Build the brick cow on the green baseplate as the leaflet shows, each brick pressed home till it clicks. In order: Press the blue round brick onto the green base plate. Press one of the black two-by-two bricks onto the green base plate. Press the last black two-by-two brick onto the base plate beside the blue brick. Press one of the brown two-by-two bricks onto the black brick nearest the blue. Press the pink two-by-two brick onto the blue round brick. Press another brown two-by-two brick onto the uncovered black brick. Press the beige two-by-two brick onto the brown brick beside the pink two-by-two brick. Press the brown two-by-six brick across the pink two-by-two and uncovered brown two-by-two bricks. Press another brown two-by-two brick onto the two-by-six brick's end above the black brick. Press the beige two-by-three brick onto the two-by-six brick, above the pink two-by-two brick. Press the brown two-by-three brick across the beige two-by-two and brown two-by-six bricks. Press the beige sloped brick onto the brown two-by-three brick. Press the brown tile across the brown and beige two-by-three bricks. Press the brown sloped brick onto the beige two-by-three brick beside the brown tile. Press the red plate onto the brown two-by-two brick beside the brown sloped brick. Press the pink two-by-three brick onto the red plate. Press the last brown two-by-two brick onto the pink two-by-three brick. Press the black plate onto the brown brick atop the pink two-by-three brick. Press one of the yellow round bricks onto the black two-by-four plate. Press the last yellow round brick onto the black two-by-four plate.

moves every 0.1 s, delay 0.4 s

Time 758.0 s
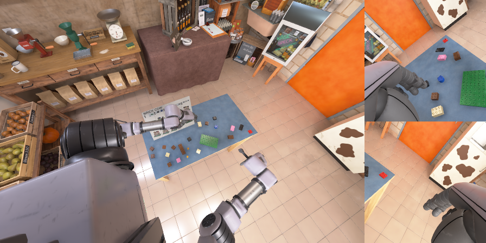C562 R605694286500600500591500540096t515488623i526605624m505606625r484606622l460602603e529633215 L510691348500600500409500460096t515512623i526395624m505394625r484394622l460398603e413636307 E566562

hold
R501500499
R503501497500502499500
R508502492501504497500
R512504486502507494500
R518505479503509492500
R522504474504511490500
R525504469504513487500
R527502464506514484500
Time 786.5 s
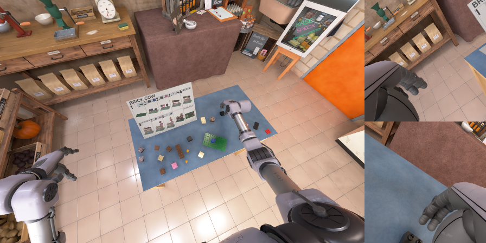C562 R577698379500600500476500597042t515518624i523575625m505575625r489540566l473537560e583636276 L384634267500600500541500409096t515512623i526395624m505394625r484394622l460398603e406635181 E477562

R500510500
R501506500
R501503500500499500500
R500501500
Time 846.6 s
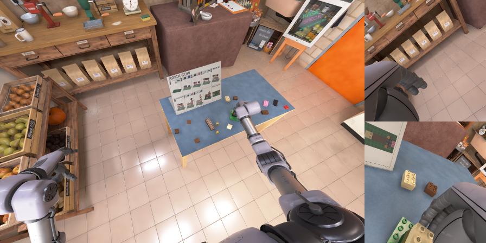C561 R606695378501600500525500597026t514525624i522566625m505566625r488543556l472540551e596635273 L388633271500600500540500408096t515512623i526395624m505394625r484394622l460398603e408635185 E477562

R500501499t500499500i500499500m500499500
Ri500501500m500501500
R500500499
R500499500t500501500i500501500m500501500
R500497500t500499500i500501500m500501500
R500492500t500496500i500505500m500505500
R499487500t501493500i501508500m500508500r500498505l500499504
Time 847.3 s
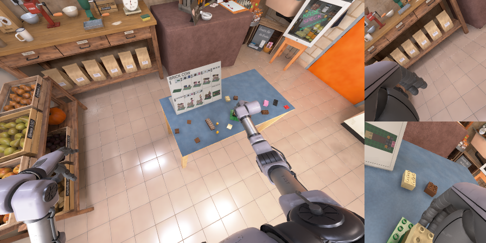C561 R606695378501600500525500597029t514523624i522567625m505567625r488543556l472540551e596635273 L388633271500600500540500408096t515512623i526395624m505394625r484394622l460398603e408635185 E477562

R497484499t501495500i501506500m500506500r500497506l501498506
R492483497500501500500t500498500r500497507l501498507
R479486492500505500500t500501500r500499506
R466492486500511500500l500500503
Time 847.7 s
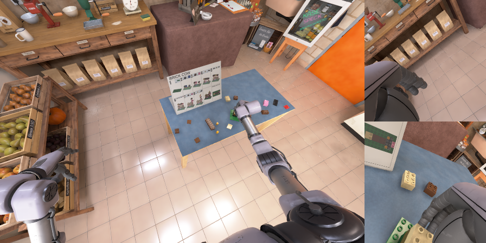C561 R606692378501600500525500597035t514521624i523570625m505570625r488543556l472540551e598635273 L388633271500600500540500408096t515512623i526395624m505394625r484394622l460398603e408635185 E477562

R455500481500519500500l500500502
R450506480500525501500
R449509480500528501500
R449510480499530500500
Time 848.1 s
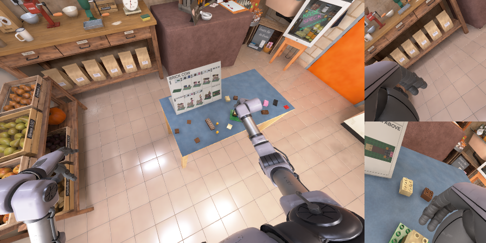C561 R600686376501600500530499595043t515518624i523575625m505575625r489540564l473538558e596638270 L388633271500600500540500408096t515512623i526395624m505394625r484394622l460398603e408635185 E477562

R448510479499530500500
R450511480500528500500
R454513482500524500500
R461515485499519500500
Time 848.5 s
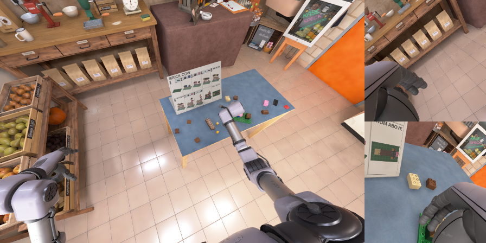C561 R580688367500600501562500579042t515518624i523575625m505575625r489540565l473538559e575645266 L388633271500600500540500408096t515512623i526395624m505394625r484394622l460398603e409635186 E477562

R474516490499512500500
R486515494500507500500
R495510497500503500500
hold
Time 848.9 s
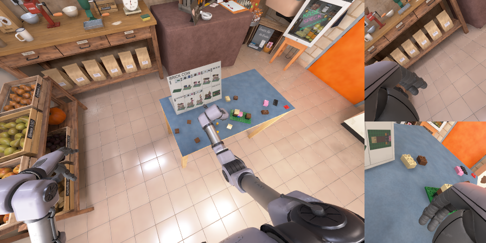C561 R560693359500600501586500550042t515518624i523575625m505575625r489540565l473538559e555645266 L387633271500600500540500408096t515512623i526395624m505394625r484394622l460398603e409635186 E477562

hold
R500499501500500500500
R500501500
R500507500
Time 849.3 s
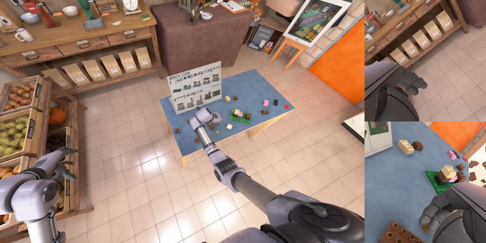C561 R555698357500600500591500542042t515518624i523575625m505575625r489540565l473538559e551645266 L388633271500600500540500408096t515512623i526395624m505394625r484394622l460398603e408635185 E477562

R500513500
R500515500
R500514500
R500511499
R500506500
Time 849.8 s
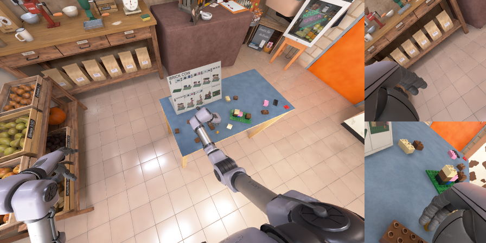C561 R555700357500600500591500542042t515518624i523575625m505575625r489540565l473538559e551644267 L388633271500600500540500408096t515512623i526395624m505394625r484394622l460398603e408635185 E477562

R500503500
hold
hold
hold
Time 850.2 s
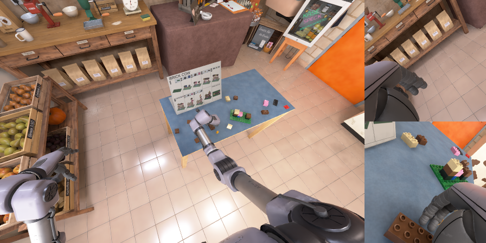C561 R555705357500600500591500542042t515518624i523575625m505575625r489540565l473538559e550644267 L388633271500600500540500408096t515512623i526395624m505394625r484394622l460398603e408635185 E477562

Rt500504500i500496500m500496500
Rt500505500i500495500m500495500
Rt500505500i499495500m500495500
Rt500505500i499495500m500495500
Rt500504500i499495500m500495500
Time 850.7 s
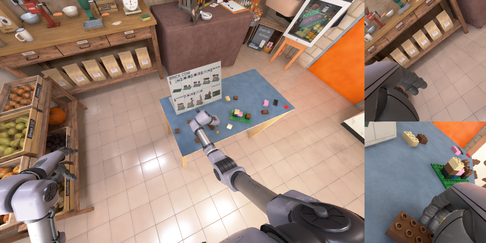C561 R555706357500600500591500542041t515519624i523574625m505574625r489540565l473538559e550644267 L388633271500600500540500408096t515512623i526395624m505394625r484394622l460398603e408635185 E477562

Rt500504500i499494500m500495500
Rt500506499i500497499m500497499
Rt502519494i499492497m500492496r500501498l500500498
Rt503532488i499486495m500487494r500500497
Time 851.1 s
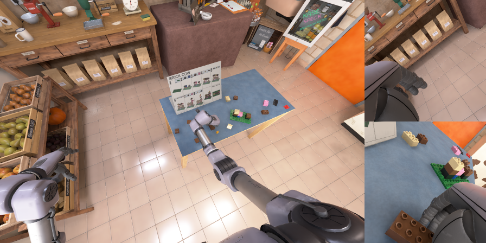C561 R555706357500600500591500542030t515524625i522568626m505568626r489540565l473538559e550644267 L388633271500600500540500408096t515512623i526395624m505394625r484394622l460398603e408635185 E477562

Rt504534487i499484495m500485494l500500497
R502495501i499482495m500484494r500500497
R504488501r500500497l500500498
R511480503500498500500m500484493l500500498
